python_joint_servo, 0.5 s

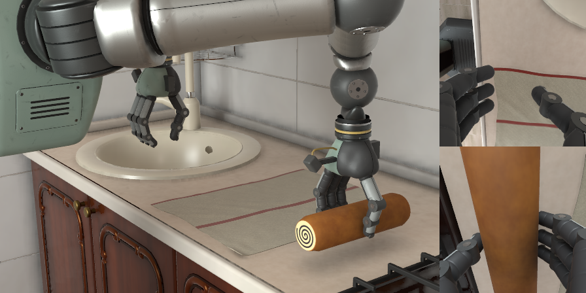R joints 102 44 -115 104 -72 4 56, 518 -256 62, 0 -1 -100, -4 100 -1, 57, tips 0 -40 145, 23 35 147, 0 35 147, -23 35 147. L joints 119 44 -118 133 -70 11 -3, 394 195 139, -1 0 -100, 100 1 -1, 44, tips 0 32 145, 23 -30 146, 0 -30 146, -23 -30 146. Torso joints 752. Base. Camera -284 -1121 519, 51 82 -27, 84 -54 -2
right.servo_j([1.778, 0.768, -2.008, 1.806, -1.261, 0.067, 0.982])
right.gripper.move(0.057)
right.move_thumb(0.000, -0.040, 0.145)
right.move_index(0.023, 0.035, 0.147)
right.move_middle(0.000, 0.035, 0.147)
right.move_ring(-0.023, 0.035, 0.147)
left.servo_j([2.082, 0.764, -2.068, 2.324, -1.227, 0.185, -0.056])
left.gripper.move(0.044)
left.move_thumb(0.000, 0.032, 0.145)
left.move_index(0.023, -0.030, 0.146)
left.move_middle(0.000, -0.030, 0.146)
left.move_ring(-0.023, -0.030, 0.146)
torso.move(0.752)
base.move(0.000, 0.000, 0.000)

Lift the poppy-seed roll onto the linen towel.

right.servo_j([1.782, 0.769, -2.005, 1.810, -1.266, 0.069, 0.985])
right.gripper.move(0.040)
right.move_thumb(0.000, -0.031, 0.143)
right.move_index(0.023, 0.027, 0.146)
right.move_middle(0.000, 0.027, 0.146)
right.move_ring(-0.023, 0.027, 0.146)
